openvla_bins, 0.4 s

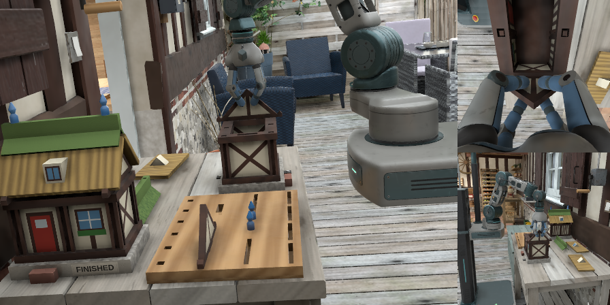R 54 -151 1520, 9 96 27, -66 -15 74, 29, tips 0 -24 157, 23 0 157, 0 24 157, -24 0 157. Base. Camera 460, -10 -96 -25

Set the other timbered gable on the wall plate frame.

127 121 126 128 128 128 60 128 128 129 128 128 129 128 128 129 128 128 129 128 128 128
